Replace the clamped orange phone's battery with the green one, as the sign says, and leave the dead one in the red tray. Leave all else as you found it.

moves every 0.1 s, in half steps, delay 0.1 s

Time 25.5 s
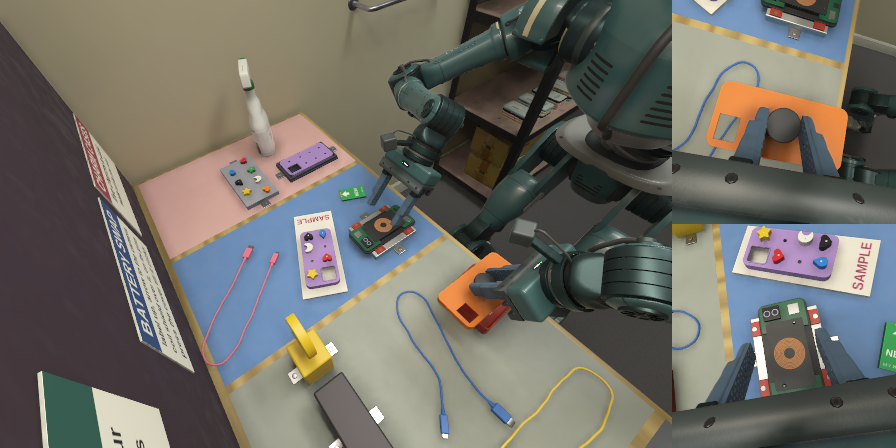C551 R513625358451579464441500581063e538605450 L551616310464582545579501562032e636604281

L566498415e564496475
L563498419
L560500422
L551500434
L540500447
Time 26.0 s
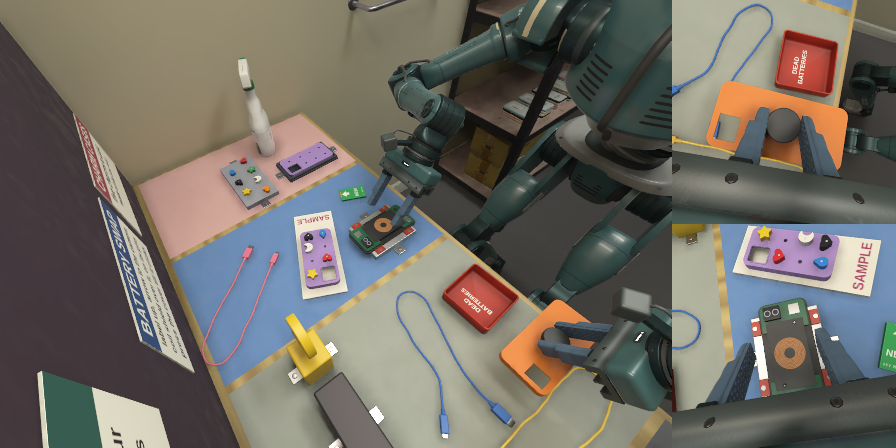C551 R513625358451579464441500581063e538605450 L569615288464582545579501562032e655602274

L527500464
L516500480
L507500492
hold
hold
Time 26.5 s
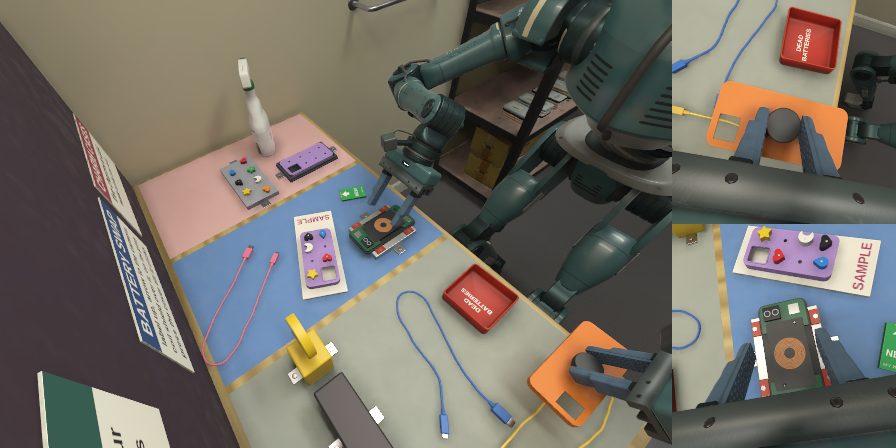C551 R513625358451579464441500581063e538605450 L574615281464582545579500562032e661600272

hold
R500506500
R500514500 L500500500
R500526500
R500536500
R500536500e505506506
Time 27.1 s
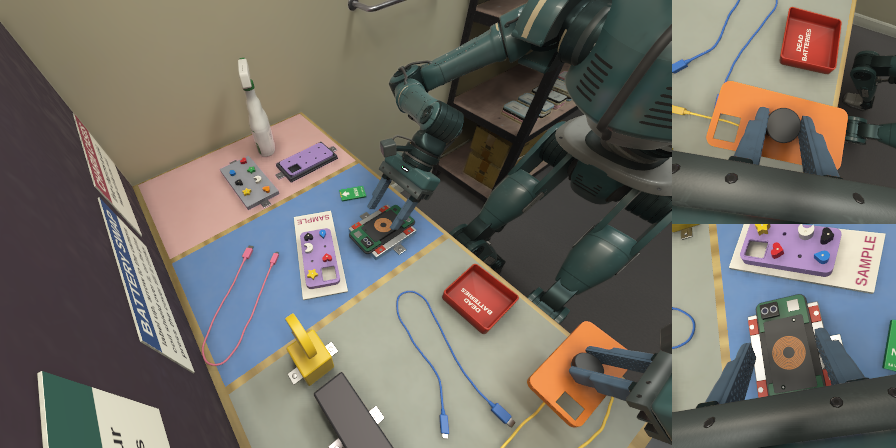C551 R513629358451580464441500581063e538607451 L574615281464582545579501562032e661600272

R500530500
R500524500
R500518500
R500512500
R501508498
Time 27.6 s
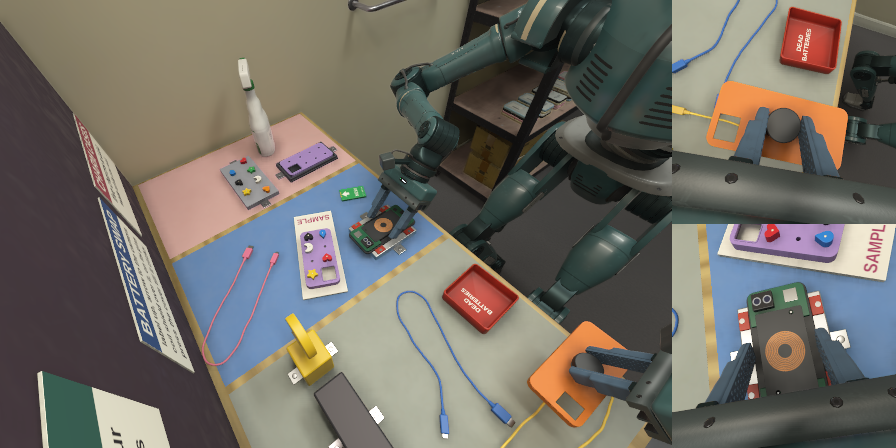C551 R513636358451579464441500581063e540608452 L574615281464582545579500562032e661601272

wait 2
R500504500
R500500500501500498497
R500500500501500498497
R500500500500500500497
hold
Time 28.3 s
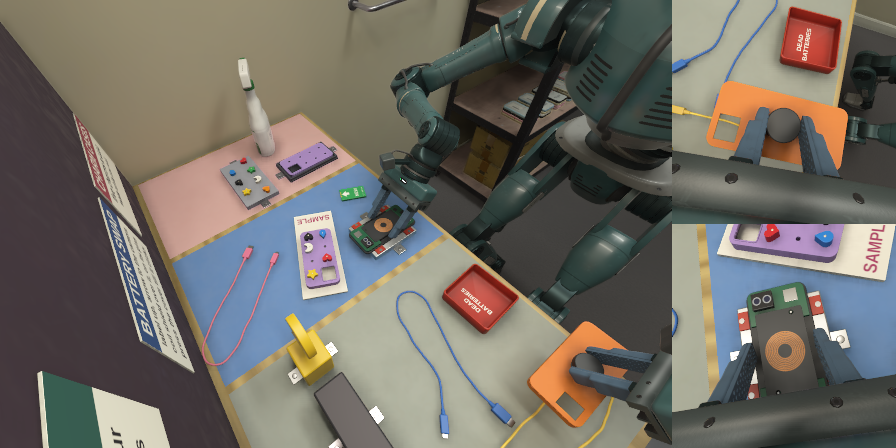C551 R513636358451580465441500581060e540609452 L574615281464582545579500562032e661601272

R501500498500500500497
hold
R500500500500500500497
hold
R500500500500500500497
